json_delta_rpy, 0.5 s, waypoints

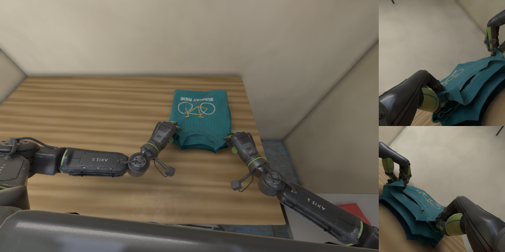R 432 -114 76, 61 32 -72, 65 32 69, 0, tips 15 40 125, 22 51 126, 2 49 126, -13 47 122, -28 49 109. L 454 94 76, 63 -27 -72, -67 28 -69, 1, tips 15 -36 124, 22 -54 126, 4 -52 127, -12 -47 122, -27 -49 109. Base. Head 6 54. Camera 94 7 625, 58 6 -81, 10 -100 0

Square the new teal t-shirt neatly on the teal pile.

{"right": {"position": {"x": -0.1, "y": -0.8, "z": -5.3}, "rotation": {"roll": -0.1, "pitch": -0.1, "yaw": 0.0}, "grip": 0.01, "thumb": {"thumb_x": 6.8, "thumb_y": 44.2, "thumb_z": -27.5}, "index": {"index_x": -3.9, "index_y": -27.2, "index_z": -14.1}, "middle": {"middle_x": 3.4, "middle_y": -14.6, "middle_z": -8.6}, "ring": {"ring_x": 0.0, "ring_y": 0.7, "ring_z": 0.0}, "little": {"little_x": 0.1, "little_y": 0.0, "little_z": 0.0}}, "left": {"position": {"x": -0.9, "y": 0.3, "z": -3.6}, "rotation": {"roll": 0.0, "pitch": 0.1, "yaw": 0.1}, "grip": 0.00, "thumb": {"thumb_x": 5.8, "thumb_y": -43.7, "thumb_z": -25.6}, "index": {"index_x": -3.7, "index_y": 27.7, "index_z": -14.3}, "middle": {"middle_x": 0.7, "middle_y": 16.4, "middle_z": -9.4}, "ring": {"ring_x": 0.4, "ring_y": -0.3, "ring_z": -0.6}, "little": {"little_x": 0.1, "little_y": 0.0, "little_z": 0.0}}, "base": {"forward": 0.0, "left": -0.4, "turn_left": 0.0}}
